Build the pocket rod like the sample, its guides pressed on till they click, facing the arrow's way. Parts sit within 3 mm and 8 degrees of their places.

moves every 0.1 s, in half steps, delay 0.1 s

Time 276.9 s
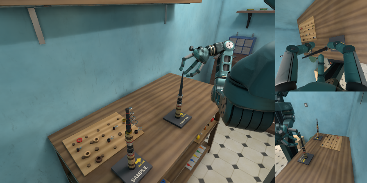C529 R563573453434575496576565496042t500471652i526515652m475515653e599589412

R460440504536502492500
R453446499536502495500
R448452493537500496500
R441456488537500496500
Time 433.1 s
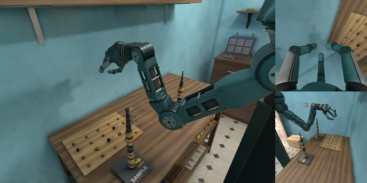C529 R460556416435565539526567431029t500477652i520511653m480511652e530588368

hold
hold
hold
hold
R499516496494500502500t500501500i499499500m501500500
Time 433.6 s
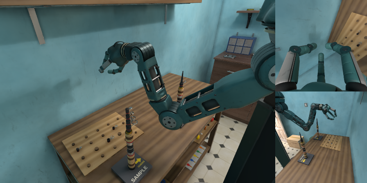C529 R460556416435565539526567431029t500477652i520511653m480511652e530588368

R500534493484500505500t500502499i497498499m502499499
R498546491468502514500t500509496i488493494m511494495
R498550491453504528500t500502499i497498499m502499499
R501546494445508534500t500507497i490494495m510494495
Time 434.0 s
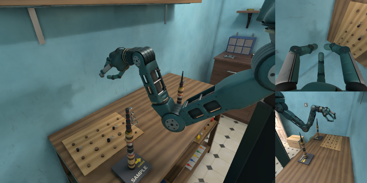C529 R460563414430565528520556420016t500482650i513508650m485508650e533591367

R502540496444510535500t500497503i505503503m496502503
R502536496441512535500t500502500i497498499m504498499
R501534494440514533500t500496503i507504504m494503504
R501534494440516530500i505503502
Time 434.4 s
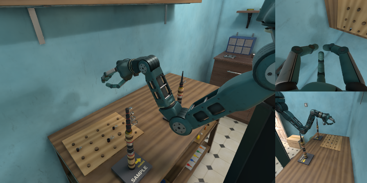C529 R460572413415552508502519402014t500483651i512507650m487507650e542597368

R499536496440516530500t500497501
R498536494439516529500
R501534494439518526500
R501534494439520526500
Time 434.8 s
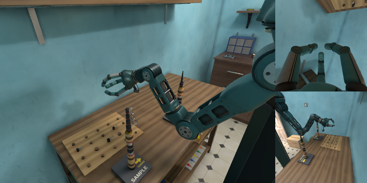C529 R459579411406534499491473404023t500480652i517510652m483510653e548601367

R500534493439522526500
R500534493440522523500
R498534491438522521500
R500534493438524521500
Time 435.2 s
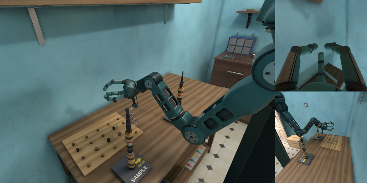C529 R459586410401516504486432428024t500480652i518510652m483510653e554605364

R498534491439524519500
R498534491439526516500
R498534491439526516500
R498536491438528514500
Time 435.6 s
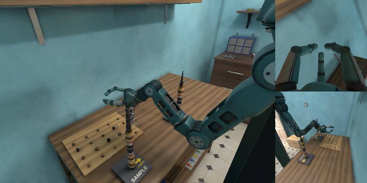C529 R459594408402507520488404475024t500480652i518510652m483510653e559608359

R498534491440528513500
R498532491438530511500
R498534491439530509500
R498534491439530509500
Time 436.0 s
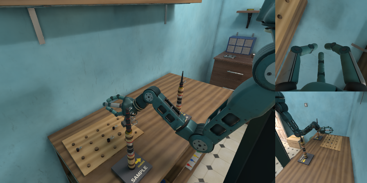C529 R458602407408512537497403523024t500480652i518510652m483510653e560609357

R498532491439532506500
R497532490438532504500
R497530490438532501500
R497530490439532499500
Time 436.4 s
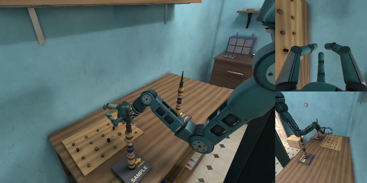C529 R458609405416526548509420559024t500480652i518510652m483510653e559609356

R497530490440534497500
R497530490441534495500
R496528488441534492500
R495526486440534490500
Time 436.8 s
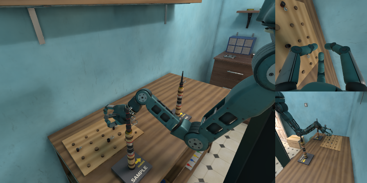C529 R458616403431551551525452584024t500480652i518510652m483510653e555607358

R494526485440534487500
R492522483441532485500
R490518480443532481500
R491520482445532477500
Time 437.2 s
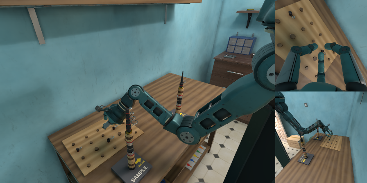C529 R457622398452581534547491588024t500480652i518510652m483510653e545601363

R491526484446530471500
R493534488448526464500
R496538491453522461500
R501538492463516461500
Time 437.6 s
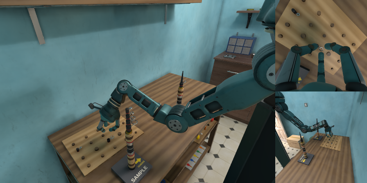C529 R456629395476596510562508578024t500480652i518510652m483510653e537593369

R506532491475508466500
R507518492486502481500
R502506496
hold
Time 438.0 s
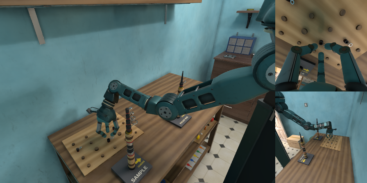C529 R457634393496600494568507573024t500480652i518510652m483510653e528582374

hold
hold
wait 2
R499514498500506500500
R498530497502512499500
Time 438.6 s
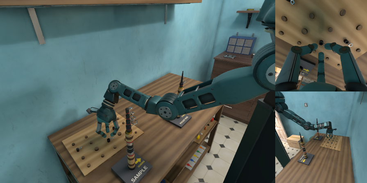C529 R457635393495600495568507572024t500480652i518510652m483510653e528583374

R498538497502512499500
R498536497501508502500
R498530497501504502500
R499522498
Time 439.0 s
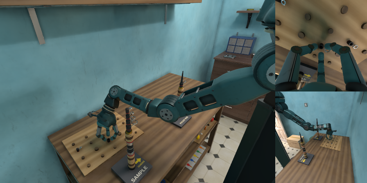C529 R456641392495600496574507567024t500480652i518510652m483510653e529584373

R498510501500500500500
hold
hold
hold
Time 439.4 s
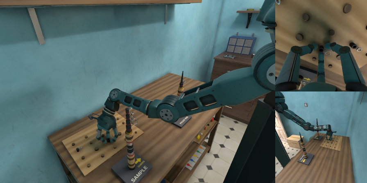C529 R456644392495600496574507567024t500480652i518510652m483510653e529584373

Rt500505500i496498500m505497500
hold
R500502500t500505500i496498500m505497499
Rt500505500i496497500m505497499
Rt500505500i496498500m505497500
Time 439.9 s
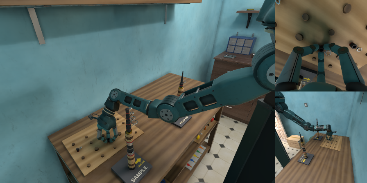C529 R456645392495600496574507567015t500484652i514508652m487508653e529584373

Rt500501499i499499499m502499499
Rt500505496i493496495m508496495
Rt500510494i487492492m514492491
Rt500513493i484491490m516491489
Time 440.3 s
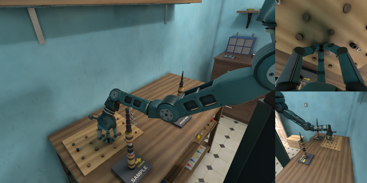C529 R456645392495600496574507567012t500486652i513508652m488507653e529584373

Rt500512494m516491490
R500498500
Rt500511495
hold
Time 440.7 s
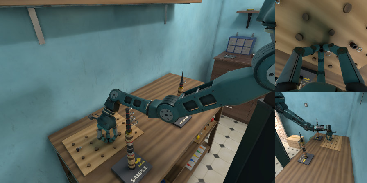C529 R456645392495600496574507567010t500487651i512507652m489506652e529584373

hold
hold
hold
R500498500
R500494500
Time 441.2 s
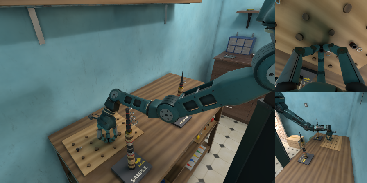C529 R456644392495600496574507567010t500487652i512507652m489506652e529584373

R500488500
R500478500
R500474500
R502474499
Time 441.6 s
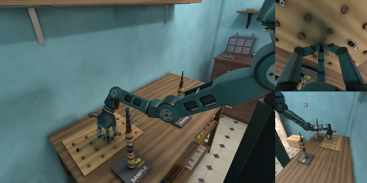C529 R456640392495600496574507567010t500487652i513507652m489506652e529584373

R502482499
R500492500
hold
hold
